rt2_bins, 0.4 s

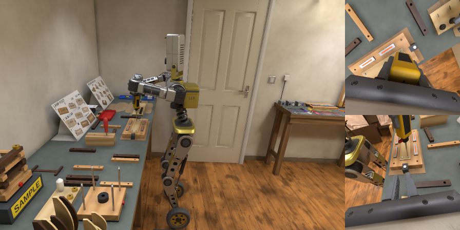R 339 -324 158, -7 83 -55, 100 9 0, 17. L 355 -146 203, 10 -11 -99, -76 -65 0, 42. Base. Camera 228 1566 742, -10 -93 -35, -99 9 5

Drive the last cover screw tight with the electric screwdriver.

0 128 128 128 128 128 128 217 128 128 128 128 128 128 184 128 128 128
